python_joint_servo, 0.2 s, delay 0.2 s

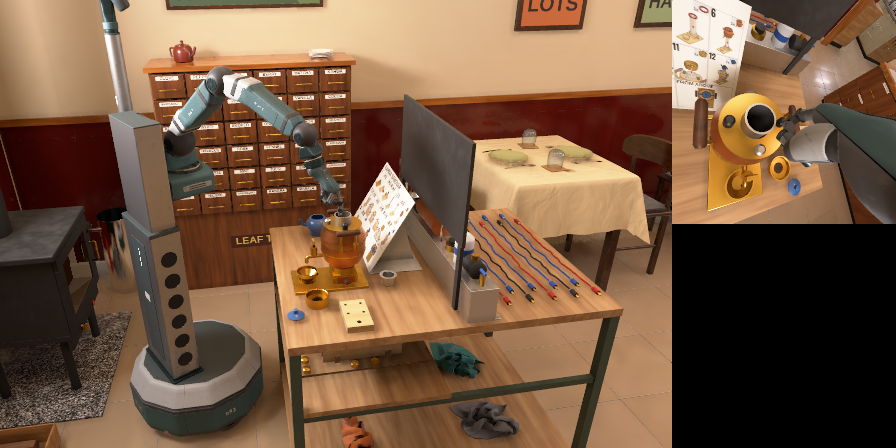R joints 73 40 77 43 0, 255 -597 284, -8 28 -96, 28 -92 -29, 0, tips 32 78 95, 29 108 122, 5 40 64. Torso joints 703. Base. Camera -712 -1845 974, 57 70 -43, 77 -64 -1
arm.servo_j([1.278, 0.690, 1.352, 0.745, -0.002])
arm.gripper.move(0.000)
arm.move_thumb(0.032, 0.078, 0.095)
arm.move_index(0.029, 0.108, 0.122)
arm.move_middle(0.005, 0.040, 0.064)
torso.move(0.703)
base.move(0.000, 0.000, 0.000)

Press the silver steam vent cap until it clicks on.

arm.servo_j([1.276, 0.560, 1.599, 0.632, -0.001])
arm.move_index(0.029, 0.109, 0.122)
arm.move_middle(0.006, 0.040, 0.064)
